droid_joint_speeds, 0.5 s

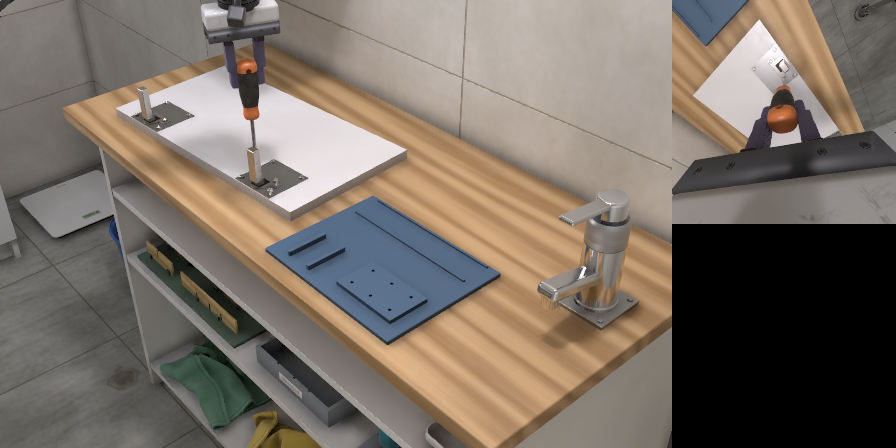R joints -67 110 95 76 69 90 -94, 765 284 199, 0 0 -100, -100 6 0, 31. Torso joints 608. Camera 481 -944 778, 27 78 -57, 94 -35 -4

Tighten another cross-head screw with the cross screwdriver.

[0.01, -0.12, -0.16, 0.00, 0.16, 0.12, 2.10, 0.80, 0.000]
